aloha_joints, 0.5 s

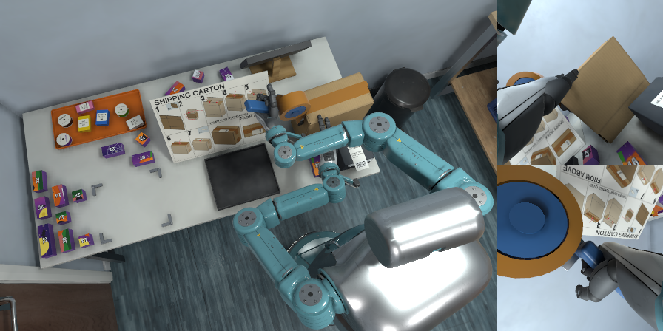R joints 84 -4 -91 73 -12 -88 -44, 640 3 1183, 71 -54 46, 70 42 -58, 0, tips 1 33 121, 17 39 72, 6 38 67. L joints 64 10 -91 113 -4 -80 79, 435 -105 979, 42 -20 -89, -80 39 -46, 30, tips 55 -104 75, 26 -143 97, 4 -153 102. Torso joints 350. Base. Camera 173 343 2226, 26 -14 -96, -51 -86 -1
[1.115, 0.179, -1.597, 1.975, -0.073, -1.393, 1.375, 0.31, 0.055, -0.104, 0.075, 0.026, -0.143, 0.097, 0.004, -0.153, 0.102, 1.462, -0.071, -1.595, 1.278, -0.210, -1.539, -0.772, 0.00, 0.001, 0.033, 0.121, 0.017, 0.039, 0.072, 0.006, 0.038, 0.067, 0.350, 0.000, 0.000, 0.000]

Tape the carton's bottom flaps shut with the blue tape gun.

[1.145, 0.172, -1.578, 1.975, 0.026, -1.414, 1.354, 0.13, 0.056, -0.103, 0.075, 0.026, -0.141, 0.099, 0.006, -0.131, 0.120, 1.548, -0.298, -1.476, 0.971, -0.176, -1.434, -0.670, 0.00, 0.001, 0.033, 0.120, 0.015, 0.039, 0.068, 0.007, 0.042, 0.060, 0.350, 0.000, 0.000, 0.000]
